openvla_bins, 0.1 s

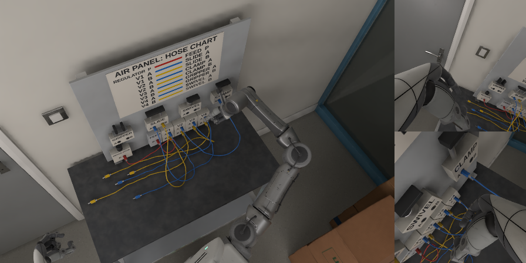R 43 -54 1586, -79 45 42, 42 -11 90, 12, tips 16 30 122, 18 71 123, 7 46 80, -11 43 71. L -434 358 1108, 48 -25 84, 82 46 -33, 13, tips 16 -30 122, 18 -72 123, 7 -47 80, -11 -43 71. Base. Camera 1598, 2 -50 -87

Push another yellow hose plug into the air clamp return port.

113 138 123 134 126 120 31 128 128 128 128 128 128 128 128 128 128 128 128 128 128 128 128 128 128 32 128 128 128 128 128 128 128 128 128 128 128 128 128 128 128
